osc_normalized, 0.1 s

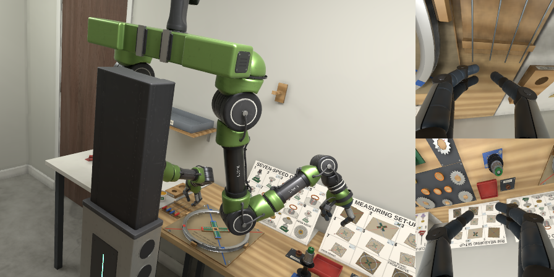R 455 -516 324, 37 -4 -93, 10 99 0, 38, tips 0 -28 145, 12 27 147, -12 27 147. L 559 210 30, 25 14 -96, -3 99 13, 20, tips 0 19 146, 12 -18 146, -12 -18 146. Base. Camera -752 -694 914, 79 52 -31, 59 -80 16

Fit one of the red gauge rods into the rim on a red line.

[0.000, 0.000, 0.000, 0.000, 0.000, 0.000, 0.39, 0.000, 0.000, 0.000, 0.000, 0.000, 0.000, 0.000, 0.000, 0.000, -0.028, 0.001, 0.001, 0.001, -0.006, 0.000, 0.69, 0.000, 0.000, 0.000, 0.000, 0.000, 0.000, 0.000, 0.000, 0.000, 0.000, 0.000, 0.000]
